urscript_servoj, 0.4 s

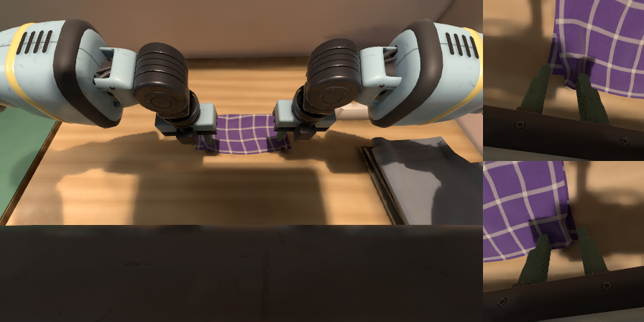R joints 120 37 -93 119 76 -82 81, 475 -118 842, 20 6 -98, 4 -100 -6, 33. L joints 123 34 -96 119 77 -81 87, 465 103 842, 19 -4 -98, 1 -100 5, 33. Torso joints 341. Base. Head 0 62. Camera 200 0 1223, 47 0 -88, 0 -100 0
servoj([2.0945, 0.6514, -1.6251, 2.0720, 1.3259, -1.4290, 1.4075]) # right
rq_move(178) # right
servoj([2.1438, 0.5944, -1.6828, 2.0775, 1.3453, -1.4156, 1.5182]) # left
rq_move(178) # left
set_torso([0.341])
set_base([0.000, 0.000, 0.0000])
set_head([-0.0006, 1.0805])

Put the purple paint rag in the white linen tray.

servoj([2.1749, 0.6337, -1.5771, 2.0744, 1.4103, -1.4904, 1.4142]) # right
rq_move(166) # right
servoj([2.2455, 0.6540, -1.6121, 2.1044, 1.4806, -1.5034, 1.4647]) # left
rq_move(137) # left
